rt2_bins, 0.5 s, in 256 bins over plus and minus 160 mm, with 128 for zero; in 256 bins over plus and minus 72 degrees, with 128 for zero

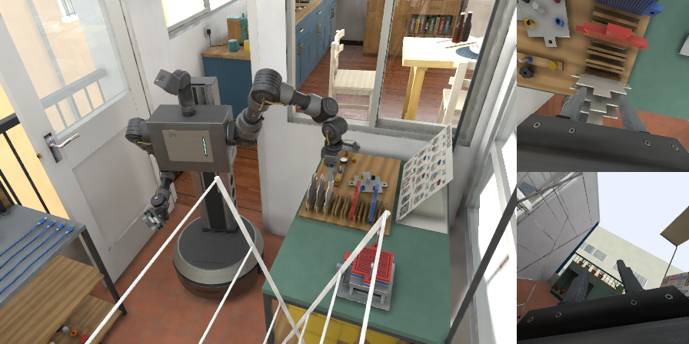R 344 -174 712, 81 19 55, -31 -67 68, 50. L 254 637 967, 1 1 -100, 97 -23 0, 58. Base. Camera 1454 572 1862, -79 -16 -59, -15 99 -6

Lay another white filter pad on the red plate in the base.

0 128 128 128 128 128 128 139 128 128 106 128 128 128 121 128 128 128
